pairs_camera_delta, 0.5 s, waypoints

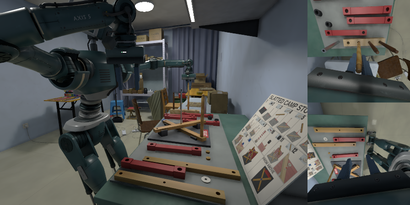R -81 -54 486, 3 92 38, -100 0 7, 43. L 298 -122 1268, 3 98 19, -84 -8 54, 14. Base. Camera 375, -3 -98 -19

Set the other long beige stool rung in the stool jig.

R: rotation rx=+0.8 ry=-0.1 rz=-0.4 | L: position x=-43 y=-21 z=-57 rotation rx=+0.0 ry=+0.0 rz=+0.1 grip=-14 | base forward=+0 left=+0 turn_left=+0.0
